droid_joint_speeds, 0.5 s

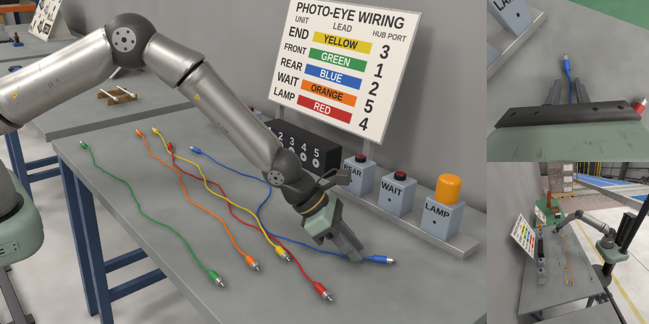R joints 28 58 -18 80 29 2 -8, 609 -513 19, 42 -55 -72, -80 -61 0, 27. Torso joints 530. Base. Camera -7 -968 573, 54 72 -44, 80 -60 0

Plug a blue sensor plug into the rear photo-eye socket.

[0.03, 0.04, -0.09, -0.31, -0.05, 0.50, 0.00, 0.76, 0.000, 0.000, 0.000, 0.000]
